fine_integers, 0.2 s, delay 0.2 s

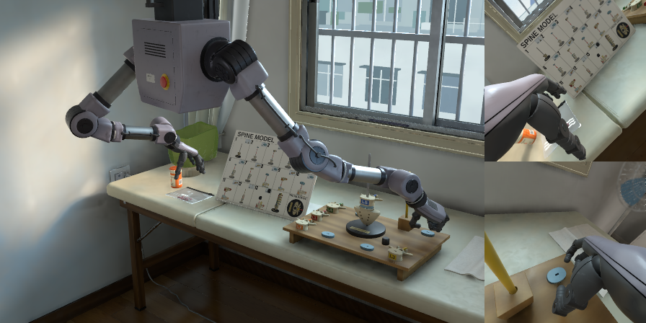R 595 -505 82, 20 26 -95, 75 -66 -2, 29, tips 16 16 108, 24 77 110, 5 43 74, -11 40 66, -27 38 60. L 200 305 145, 0 0 -100, -100 0 0, 96, tips 15 12 123, 26 -105 124, 5 -106 125, -16 -106 122, -40 -102 103. Base. Camera -921 -1519 866, 57 76 -30, 80 -61 -1
59483,-50505,8205,-26960,-12064,-4314,2920,1571,1584,10804,2361,7661,10999,500,4347,7439,-1130,4015,6649,-2703,3759,6005,20011,30482,14475,-22218,22194,2,9600,1503,1200,12308,2592,-10545,12443,500,-10622,12529,-1612,-10634,12168,-3973,-10204,10318,0,0,0

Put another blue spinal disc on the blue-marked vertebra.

60253,-50125,7712,-27024,-11952,-4325,2905,1571,1562,10802,2350,7668,10994,500,4344,7371,-1149,3990,6584,-2720,3760,5921,20015,30472,14477,-22217,22195,1,9600,1500,1195,12309,2592,-10540,12444,500,-10617,12531,-1611,-10633,12168,-3972,-10201,10319,-2,7,-1
